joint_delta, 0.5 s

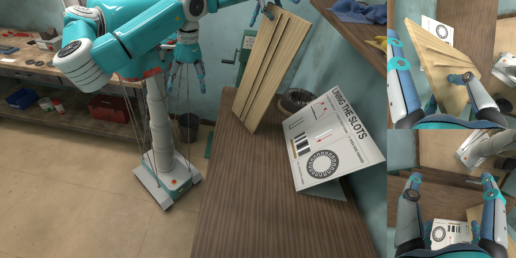R joints 81 41 -49 106 95 -111 -8, 402 -124 1282, 0 0 -100, 0 100 0, 126, tips 0 -73 123, 72 0 123, 0 72 123, -72 0 123. L joints 86 72 -43 119 88 -94 145, 452 239 1414, 56 -11 -82, -21 -98 -1, 4, tips 0 -3 117, 99 0 106, 0 -20 121, -99 0 106. Torso joints 653. Base. Camera 804 -490 1605, -50 50 -71, 69 73 3

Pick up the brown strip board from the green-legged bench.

R500500500500500500499500t500500500i500500500m500500500r500500500 L464556535586502538521496t500487488i500500500m500521489r500500500 B500500500
